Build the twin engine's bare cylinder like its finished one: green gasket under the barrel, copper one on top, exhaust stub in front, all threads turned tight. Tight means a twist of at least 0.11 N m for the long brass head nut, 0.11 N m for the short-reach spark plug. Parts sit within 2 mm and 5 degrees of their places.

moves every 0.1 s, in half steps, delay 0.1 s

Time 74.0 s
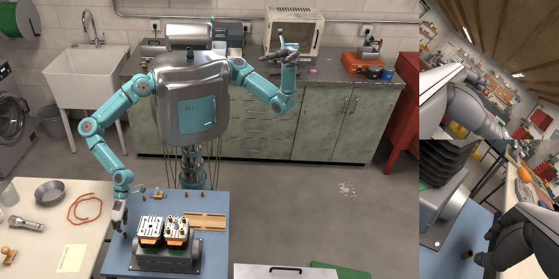C539 R404801464500600500472500404016t515525625i515568625m506544574e367725539 L554623502420495440441527577096t515512623i521394624m504394625e584704565

R500516500
R500506500
R500502500
hold
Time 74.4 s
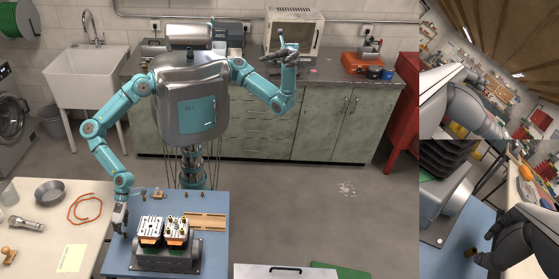C539 R404804464500600500472500404016t515525625i516568625m506544574e367726539 L554623502420495440441527577096t515512623i521394624m504394625e584704565

hold
R500514500500502500500t500501500i499499500
R500528500500504500500
R502534500i500499500
R502532500
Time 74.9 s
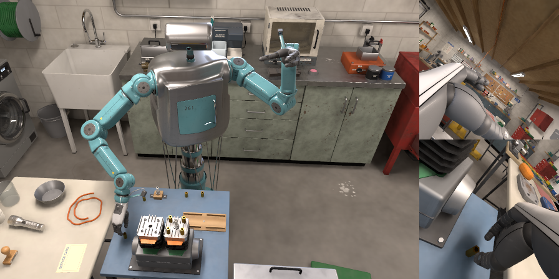C539 R404807464500600500470500405015t515526625i515567625m506544574e370729539 L554623502420495440441527577096t515512623i521394624m504394625e584704565

R500528500
R500524500
R498514500
hold
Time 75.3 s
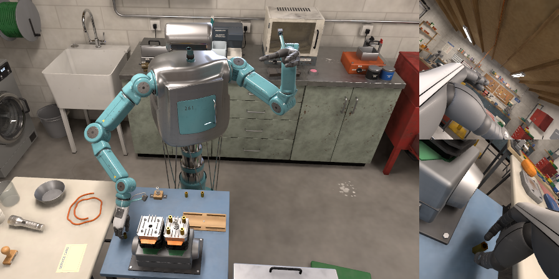C539 R404813464500600500470500405015t515526625i515567625m506544574e372732540 L554623502420495440441527577096t515512623i521394624m504394625e584704565

hold
Rt500504500i499498500
Rt500506500i500496500
Rt500506500i500496500
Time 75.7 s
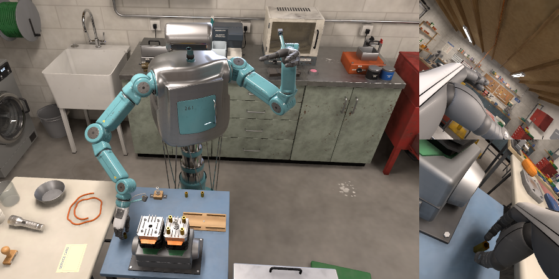C539 R404813464500600500470500405011t515529625i515566625m506544574e372732540 L554623502420495440441527577096t515512623i521394624m504394625e584704565

Rt500506500i500495500
Rt500505500i500495500
Rt500505500i500495500
Rt500501500i500498500
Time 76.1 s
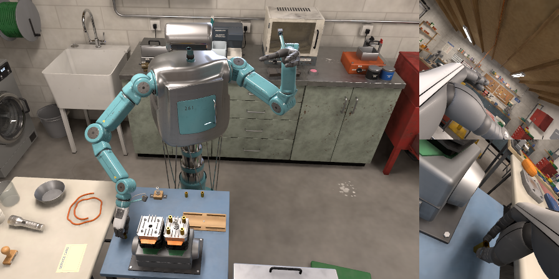C539 R404813464500600500470500405003t515535625i515561626m506544574e372732540 L554623502420495440441527577096t515512623i521394624m504394625e584704565

Rt501507498i501494498
Rt501513495i502489496m500500497
Rt502517493i503485494
Rt501515494m500500497
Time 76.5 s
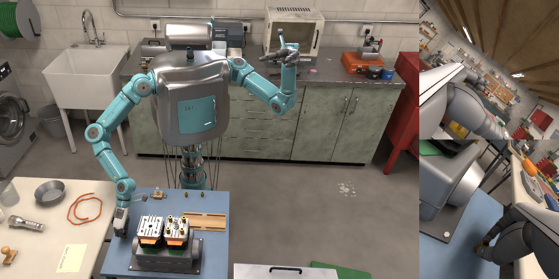C539 R404813464500600500470500405000t515536624i516560625m506544572e372732540 L554623502420495440441527577096t515512623i521394624m504394625e584704565

Rt501515495i502485495m500500497
Rm500500497
Rm500500497
hold
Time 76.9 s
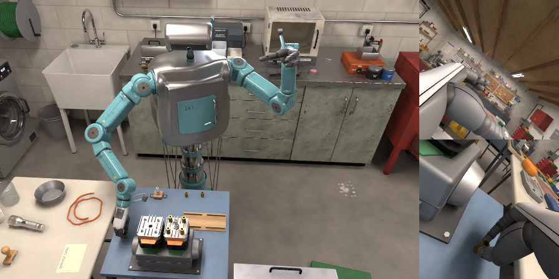C539 R404813464500600500470500405001t515536624i516560625m506544568e372732540 L554623502420495440441527577096t515512623i521394624m504394625e584704565

R502496500t502516495m500500497
R502478500e490482493
R504452498500498500500m500500497
R512428495500488500500
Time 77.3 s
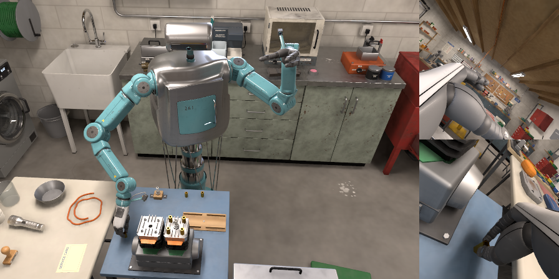C539 R405808464500600500471500404000t515536624i516560625m506544565e370729539 L554623502420495440441527577096t515512623i521394624m504394625e584704565

R522414494500478500500m500501498
R531408490500470500500
R535408488500466500500
R533412488502464500500
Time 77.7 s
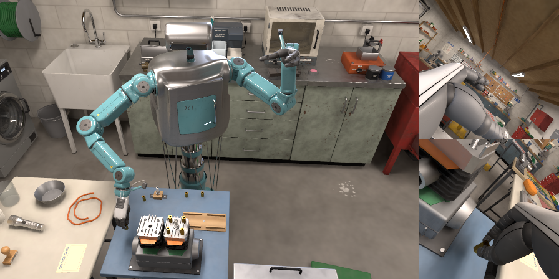C539 R411790462500600500490500400001t515537624i516560625m506545563e365719537 L554623502420495440441527576096t515512623i521394624m504394625e584704565

R531416490502462500500
R531420490500462500500
R531424490500464500500
R533426490500464500500
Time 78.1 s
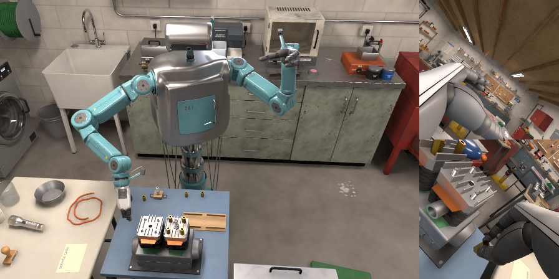C539 R417772460499600500517500402001t515537624i516560625m506545563e362711535 L554623502420495440441527577096t515512623i521394624m504394625e584704565

R535428488500464500500
R545434485500462498500
R557442482500462498500
R572458477500464500500
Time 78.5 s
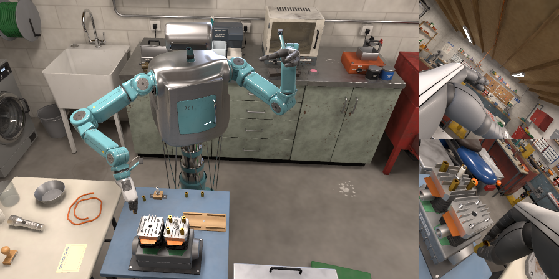C539 R427758457500600500543500410001t515537624i516560625m506545563e365709530 L554623502420495440441527576096t515512623i521394624m504394625e584704565

R584474472500464500500
R590490472500468500500
R584500474500474500500
R555518484500484500500
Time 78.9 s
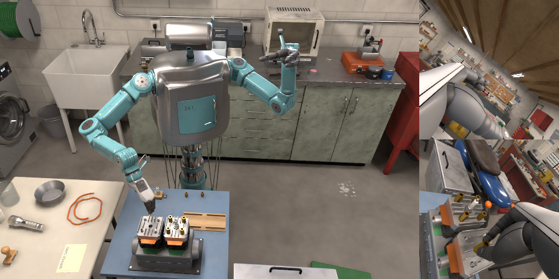C539 R445755451500600500563500422001t515537624i516560625m506545563e379715520 L554623502420495440441527576096t515512623i521394624m504394625e584704565

R525528492500492500500
R506524498498496500500
hold
hold
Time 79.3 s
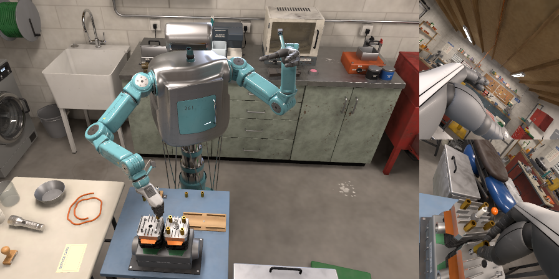C539 R448759450500600500566500425001t515537624i516560625m506545563e382717519 L554623502420495440441527577096t515512623i521394624m504394625e584704565

hold
hold
R496504502498500496500
R496506504496500494500
R498510502
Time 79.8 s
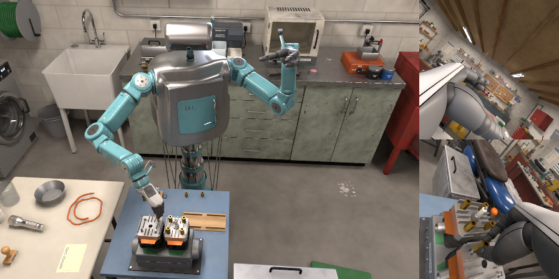C539 R448760450502600499566498425001t515537624i516560625m506545563e380718520 L554623502420495440441527577096t515512623i521394624m504394625e584704565

R500510500e498498500
R502512500e500498498
R500512500
R500512500
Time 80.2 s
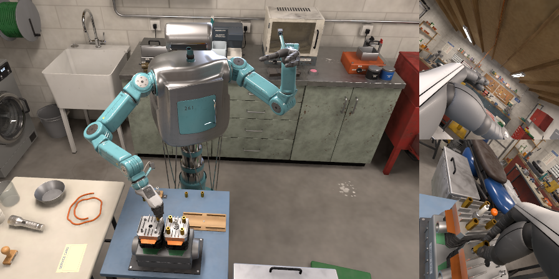C539 R448762450503600498566497425001t515537624i516560625m506545563e380718521 L554623502420495440441527577096t515512623i521394624m504394625e584704565

R500510500
R500506500
hold
hold
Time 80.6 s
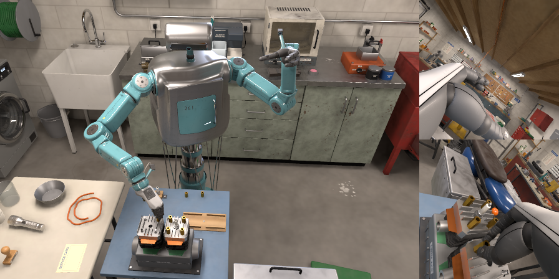C539 R448763450503600498566497425001t515536624i516560625m506545563e380718521 L554623502420495440441527577096t515512623i521394624m504394625e584704565

R500500500
hold
Rt503515494m500500499
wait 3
Rt501508498i501492498
R500500498t500500501i500500501
Rt500499500i500501500
Rt500499499i500502499
Rt500499499i500502499
Rt500498500i499503500
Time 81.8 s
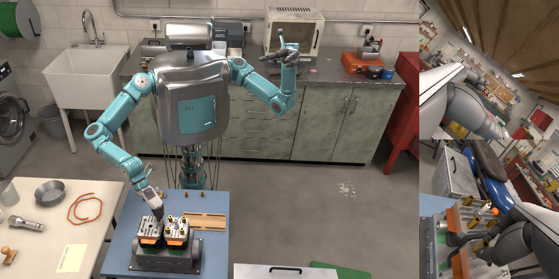C539 R448763450503600498566497425005t515534624i516562625m506545562e380718520 L554623502420495440441527577096t515512623i521394624m504394625e584704565

Rt500497500
Rt500498500i500501500
R502500500502500502500t500498500m500498504
R502500498504500506500m500499507
R502500498504500506500m500499505
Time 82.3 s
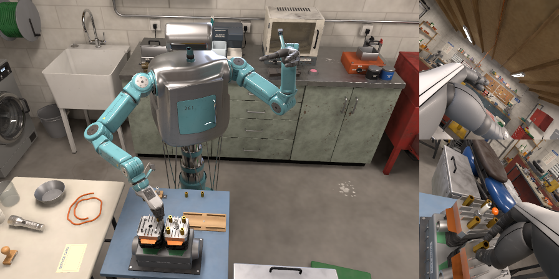C539 R448763450502600499566498425008t515531624i515564625m506544565e381718520 L554623502420495440441527577096t515512623i521394624m504394625e584704565

Rt500499500m500500503
Rm500500502
Rm500500502
Rm500500502
Rt500504500i500495500m500500505
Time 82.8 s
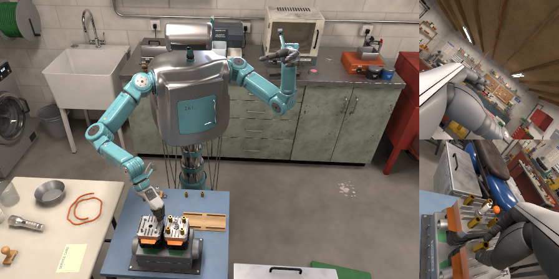C539 R448763450499600500566500425009t515530624i515564625m506543570e382718519 L554623502420495440441527577096t515512623i521394624m504394625e584704565

hold
Rt500504500i500495500
Rt500504500i501495500
Rt500501499i500497499
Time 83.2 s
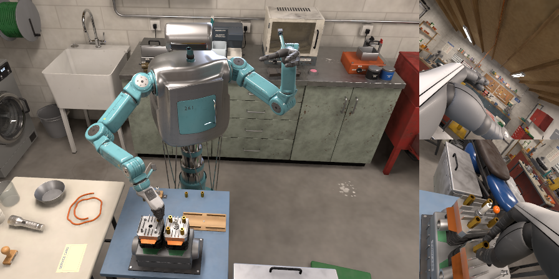C539 R448763450499600500566500425003t515533625i516560626m506543574e382718519 L554623502420495440441527577096t515512623i521394624m504394625e584704565

Rt501505498i501494497m500500498
Rt501509497i501490496m500500497
Rt501510497i502490497m500500497
Rm500500497
Rm500500497
Rm500500497
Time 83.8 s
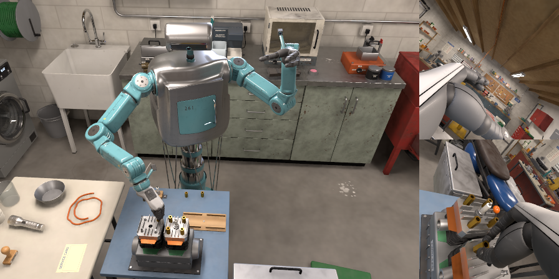C539 R448763450499600500566500425002t515534624i516559625m506543570e382718519 L554623502420495440441527577096t515512623i521394624m504394625e584704565

Rm500500497
hold
Rm500500497
hold
Rm500500497
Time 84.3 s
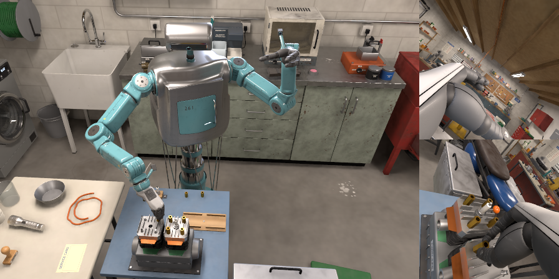C539 R448763450499600500566500425002t515534624i516559625m507544566e382718519 L554623502420495440441527577096t515512623i521394624m504394625e584704565

hold
hold
Rm500501499
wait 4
Rt501505498i501495498m500500501
Rt500496500i500504500m500500502
Rt498495500i501505500m500500503
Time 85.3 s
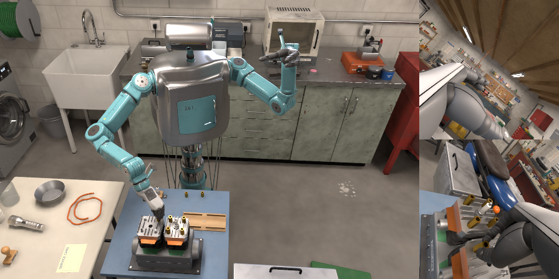C539 R448763450499600500566500425004t515533624i516560625m507545564e382718519 L554623502420495440441527577096t515512623i521394624m504394625e584704565

Rt494497500i505503500m500500503
Rt491502500i509498500
Rt490505500i510495500m500500502
Rt493507500i506494500
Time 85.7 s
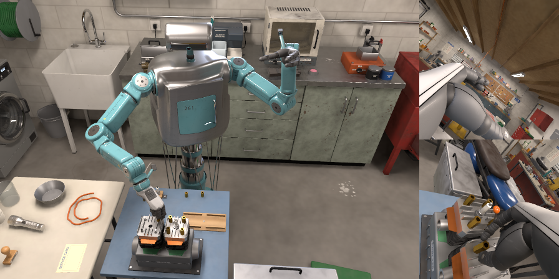C539 R448763450499600500566500425005t506533624i526560625m507544567e382718519 L554623502420495440441527577096t515512623i521394624m504394625e584704565

Rt500508500i501493499
Rt507510499i496490498m500500501
Rt509511498i494489497
Rt510506499i496493498m500500501
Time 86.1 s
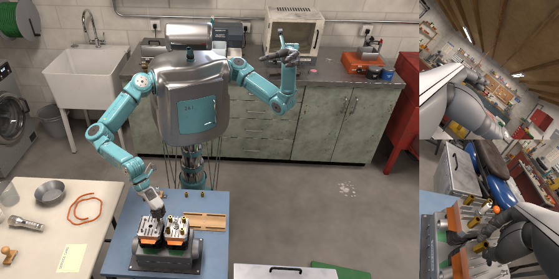C539 R448763450500600500566500425000t506539624i525554625m507544569e382718519 L554623502420495440441527577096t515512623i521394624m504394625e584704565

Ri496493497
Rt509506498m500500501
Rt509508497i496492496
Rt510509497i496492496
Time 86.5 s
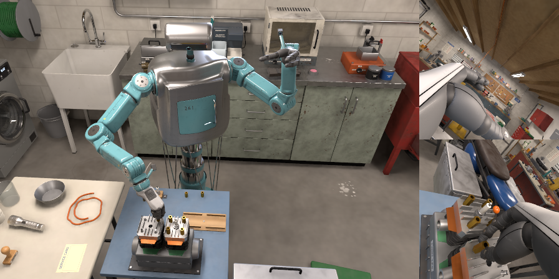C539 R448763450500600500566500425000t508537624i523556626m507544570e382718519 L554623502420495440441527577096t515512623i521394624m504394625e584704565

Rt510509497i496491496
Rt509510496
Rt508511496i497489496
Rt507512496i499489496
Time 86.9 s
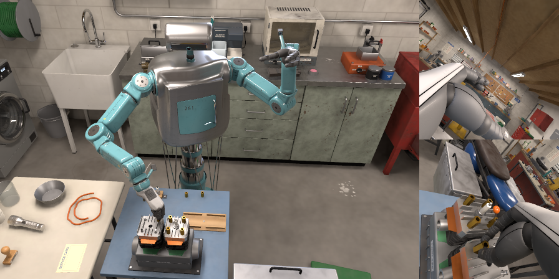C539 R448763450500600500566500425002t513534624i517558626m507544570e382718519 L554623502420495440441527577096t515512623i521394624m504394625e584704565

R500500500t503499500i498501500
Rt502496500i500504500
Rt501496500i500505500
Rt496497500i503503500
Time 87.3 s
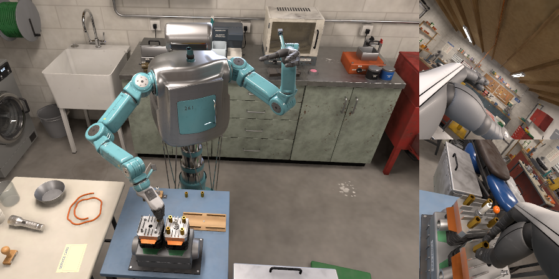C539 R448763450499600500566500425007t516531624i516561625m507545570e382718519 L554623502420495440441527577096t515512623i521394624m504394625e584704565

Rt491500500i508500500
Rt488504500i511496500
Rt490506500i509494500
Rt497508499i504493499
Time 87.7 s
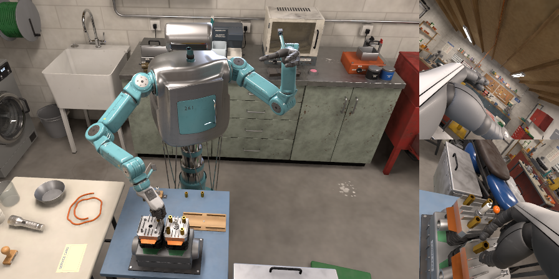C539 R448763450499600500566500425004t504533624i527559626m507545570e382718519 L554623502420495440441527577096t515512623i521394624m504394625e584704565

Rt504510499i497491498
Rt509511498i494489497
Rt510507499i495492498
Ri496493498
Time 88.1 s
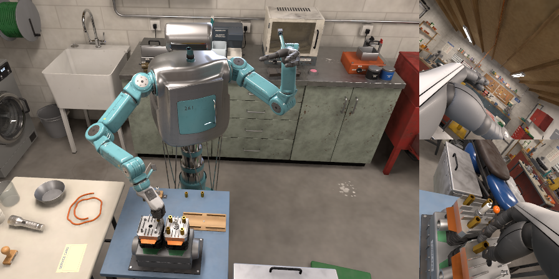C539 R448763450500600500566500425000t506539624i525554625m507545570e382718519 L554623502420495440441527577096t515512623i521394624m504394625e584704565

Rt510506498i497493497
Ri497493496
Rt509508497i496492496
Rt510509497
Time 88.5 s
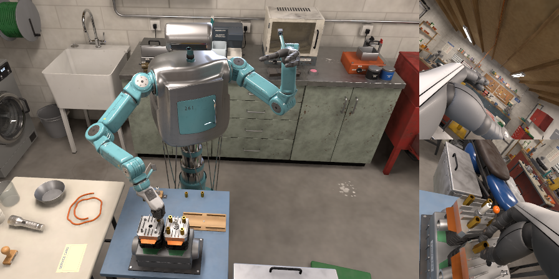C539 R448763449500600500566500425000t509536624i522556625m507545570e382718519 L554623502420495440441527577096t515512623i521394624m504394625e584704565

Ri496491496
Rt509511496
Rt508512496
Rt504500499i498501500
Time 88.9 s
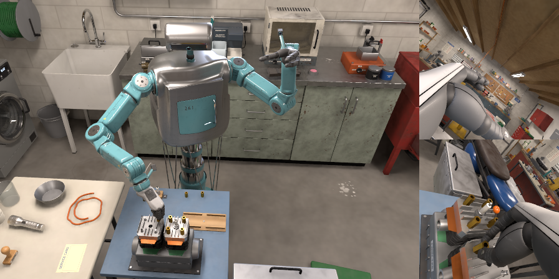C539 R448763450499600500566500425002t514534624i517558625m507545570e382718519 L554623502420495440441527577096t515512623i521394624m504394625e584704565

Rt502497500i498503500
Rt502496500i499505500
Rt499497500i502504500
Rt494499500i506501500
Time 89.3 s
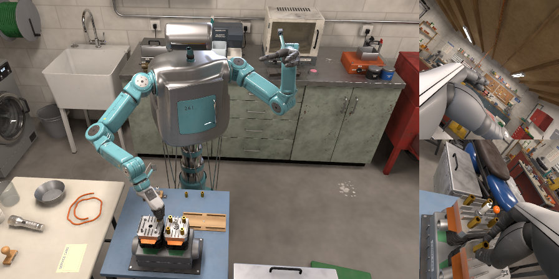C539 R448763450499600500566500425008t516530624i516563625m507545570e382718519 L554623502420495440441527577096t515512623i521394624m504394625e584704565

Rt489503500i510497500
Rt488506500i510494500
Rt493507499i506494499
Rt501508499i499492499
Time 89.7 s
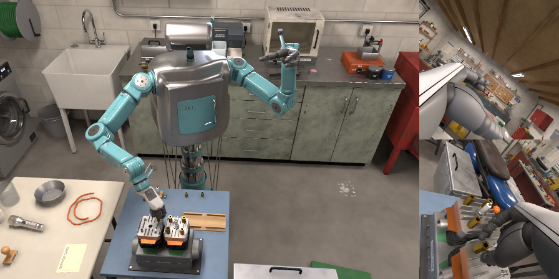C539 R448763450499600500566500425001t503535624i528558625m507545570e382718519 L554623502420495440441527577096t515512623i521394624m504394625e584704565

Rt508510498i495490497
Rt510510498i495489497
Rt509506500i496493498
Rt509506499
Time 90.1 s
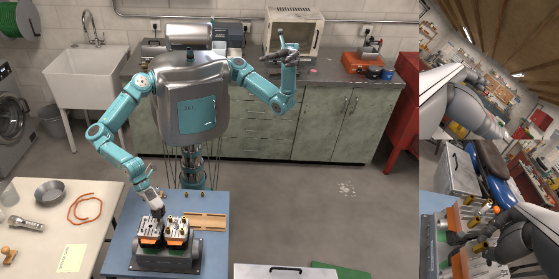C539 R448763450500600500566500425000t506539624i525554625m507545570e382718519 L554623502420495440441527577096t515512623i521394624m504394625e584704565

Rt509506499i496493497
R500502500t510508497i496492496
Ri496492496
Rt510510496i496491496
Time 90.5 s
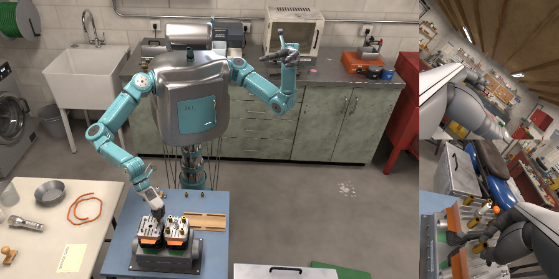C539 R448763449500600500566500425000t509536624i521557626m507545570e382718519 L554623502420495440441527577096t515512623i521394624m504394625e584704565

hold
Rt509511496
Ri500489496
Rt503499500i498502500
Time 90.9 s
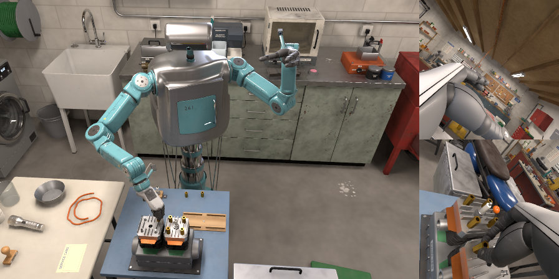C539 R448763449499600500566500425002t514534624i517558626m507545570e382718519 L554623502420495440441527577096t515512623i521394624m504394625e584704565

Rt502496500i498505500
Rt501496500i500505500
Rt496498500i504503500
R500500500t491501500i509499500
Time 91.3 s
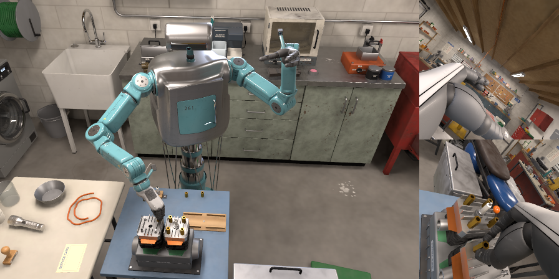C539 R448764450499600500566500425009t515530624i517563626m507545570e382718519 L554623502420495440441527577096t515512623i521394624m504394625e584704565

Rt488505500i511495500
Rt491507499i508494499
Rt498508499i502493499
Rt505509499i496491498
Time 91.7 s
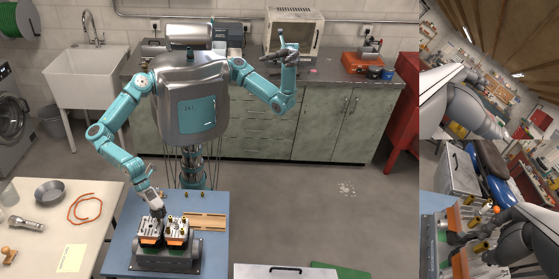C539 R448764450499600500566500425000t504537624i528557625m507545570e382718519 L554623502420495440441527577096t515512623i521394624m504394625e584704565

Rt509510498i494489497
Rt510506499i496493498
hold
Ri497493497
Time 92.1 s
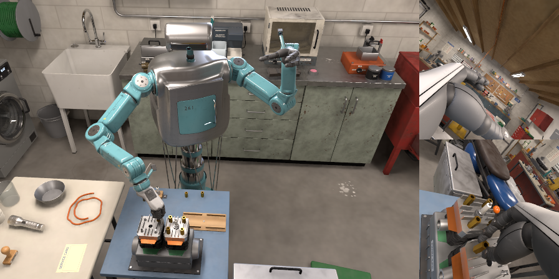C539 R448763449500600500566500425000t507538624i524555626m507545570e382718519 L554623502420495440441527577096t515512623i521394624m504394625e584704565

Rt509507498i496492497
Rt510508497i496492496
Ri496491496
Rt510510496i497491496
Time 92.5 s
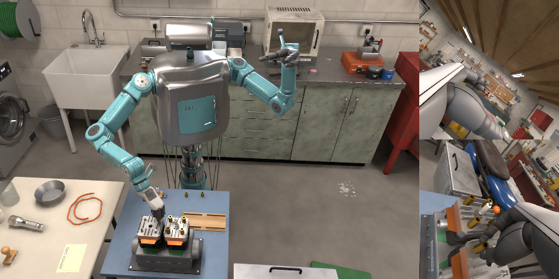C539 R448763449500600500566500425000t510535624i520557626m507545570e382718519 L554623502420495440441527577096t515512623i521394624m504394625e584704565

Rt509511496i497490496
Rt508512496
Rt503500500i498501500
Rt501497500i499504500
